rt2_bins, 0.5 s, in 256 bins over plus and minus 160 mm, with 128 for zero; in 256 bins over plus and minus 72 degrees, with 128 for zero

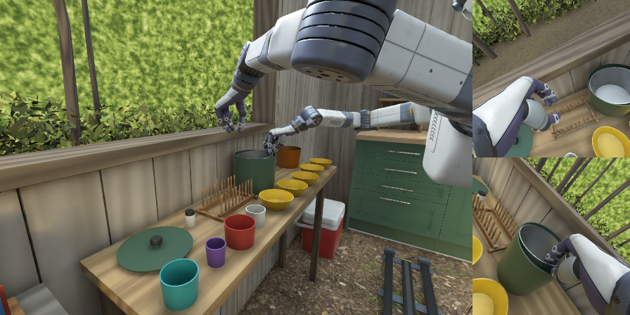R 634 -75 156, 27 16 -95, 82 47 31, 0, tips 0 44 120, 24 50 125, 6 58 127, -10 43 56, -22 41 51. L 637 193 284, 0 -26 -97, -100 0 0, 20, tips 15 -29 124, 24 -64 125, 6 -64 125, -10 -40 66, -21 -39 60. Base. Camera 227 785 362, 55 -80 -24, -82 -57 0

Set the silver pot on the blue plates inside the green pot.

0 130 130 146 124 134 129 210 144 116 131 128 135 129 128 129 127 128 126 135 128 127 132 128 128 128 128 128 128 202 128 128 128 128 128 128 128 128 128 128 128 128 128 128 128 128 128 128
